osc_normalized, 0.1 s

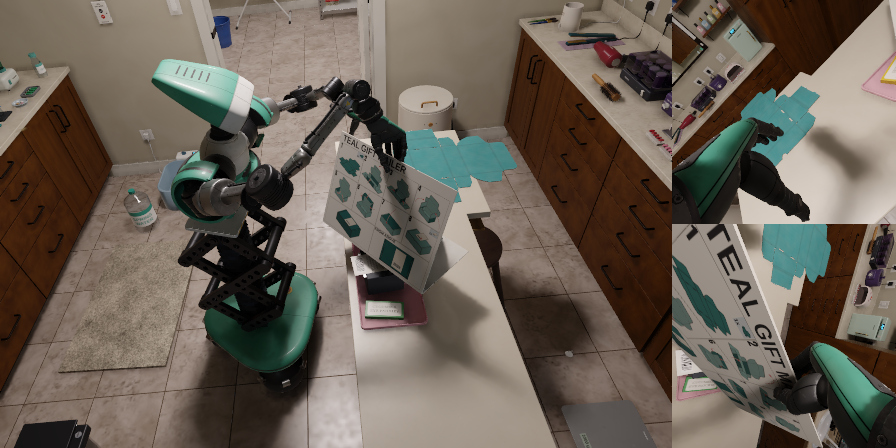R 597 -181 1248, 21 -67 -71, 53 69 -49, 0, tips 16 40 124, 21 52 126, 5 51 125, -12 50 122, -26 47 109. L 476 225 1061, 0 0 -100, -100 0 0, 96, tips 15 12 123, 21 -106 124, 4 -106 125, -12 -107 122, -28 -104 102. Base. Camera 685 -1191 2007, -18 71 -68, 98 16 -8

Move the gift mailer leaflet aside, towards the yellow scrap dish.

[0.000, 0.000, 0.000, 0.000, 0.000, 0.000, 1.00, 0.000, 0.000, 0.000, 0.000, 0.000, 0.000, 0.000, 0.000, 0.000, 0.000, 0.000, 0.000, 0.000, 0.000, 0.000, 0.000, 0.000, 0.000, 0.000, 0.000, 0.000, -1.00, 0.000, 0.000, 0.000, 0.000, 0.000, 0.000, 0.000, 0.000, 0.000, 0.000, 0.000, 0.000, 0.000, 0.000, 0.000, 0.055, -0.183, 0.017]
